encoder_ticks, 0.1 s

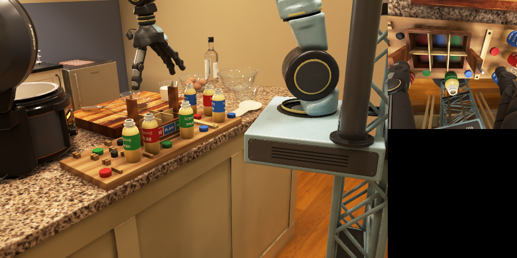R joints -15 11 -19 118 -2 52 103, 575 -49 234, -1 -9 -100, -27 -96 9, 152, tips 0 -89 178, 30 113 166, 0 90 179, -30 114 165. Torso joints 551. Camera -44 982 470, 40 -85 -34, -91 -41 -5
1880,2168,1829,3391,2020,2643,3219,152,0,-89,178,30,113,166,0,90,179,-30,114,165,551

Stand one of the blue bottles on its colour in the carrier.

1880,2167,1829,3391,2020,2643,3218,152,0,-93,176,30,124,157,0,90,178,-30,124,157,551
